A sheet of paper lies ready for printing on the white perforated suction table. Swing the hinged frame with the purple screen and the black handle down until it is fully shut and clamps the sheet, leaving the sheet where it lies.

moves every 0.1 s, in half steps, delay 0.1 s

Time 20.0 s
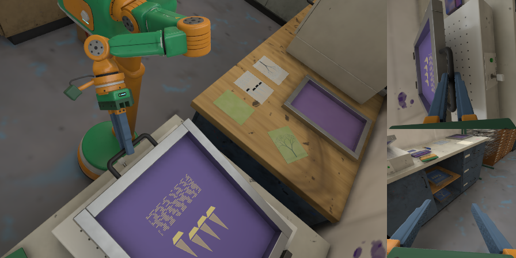C554 R363653422513545411401516494080e397649494 L498645322538566435446573542012e522587367

L495578510505500503500
L498562507
L500550506
L501536504
L500526503
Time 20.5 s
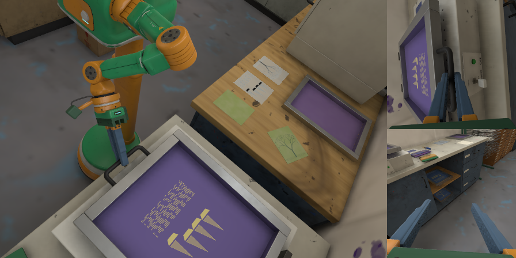C554 R363653422513545411401516494080e397649494 L496662323537567435445572543012e515591361

L501516502
L501512502
L501506502503500500500
hold
hold
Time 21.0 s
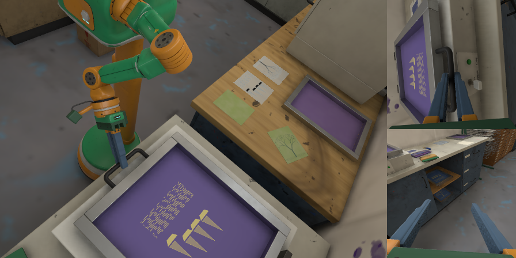C554 R363653422513545411401516494080e397649493 L496665323537567436445571543012e514592361

hold
L501506502503500500518
hold
L501504502
hold
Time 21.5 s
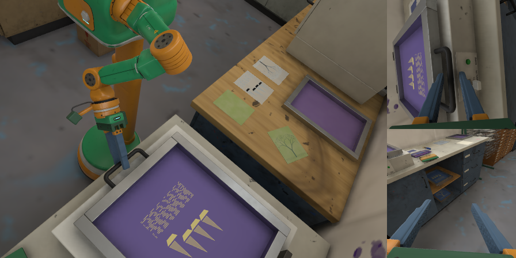C554 R363653421513545411401516494080e397649493 L496665323537568437445571544030e513592360

L501496504
L496484514501500502500
L488470523501500502520
L481454527503500503500
L475440527503498503540
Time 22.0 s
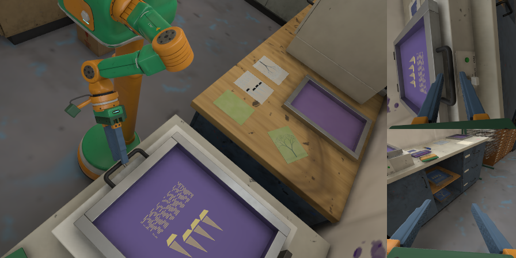C554 R363653422513545411401516494080e397649494 L494659328536570438444569545050e514589362

L479432516504498502530
L486430505
L493438498501500502500
L496452495501500502500
L500472497
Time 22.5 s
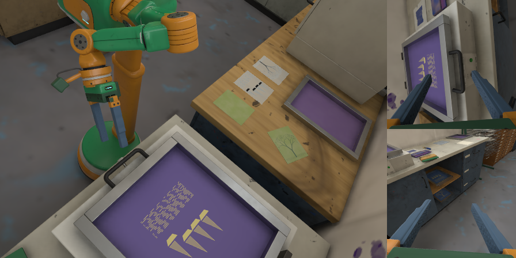C554 R363653422513545411401516494080e397649493 L489643329534572440442567547080e517582367

hold
hold
hold
hold
hold
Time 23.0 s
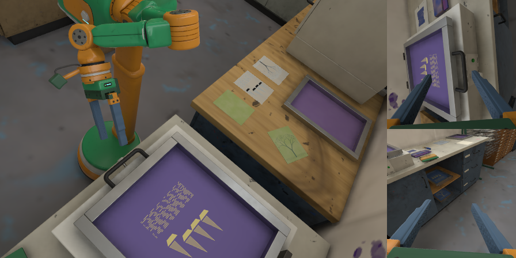C554 R363653422513545411401516494080e397649494 L489642329535572440442567547080e517582367

hold
hold
hold
hold
hold
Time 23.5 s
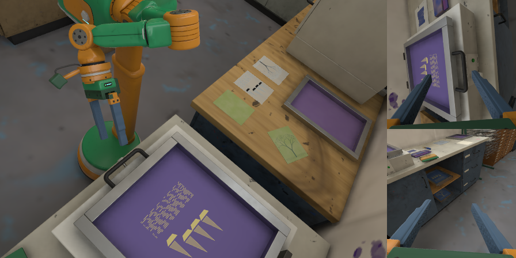C554 R363653422513545411401516494080e397649493 L489642329535572440442567547080e517582367

done
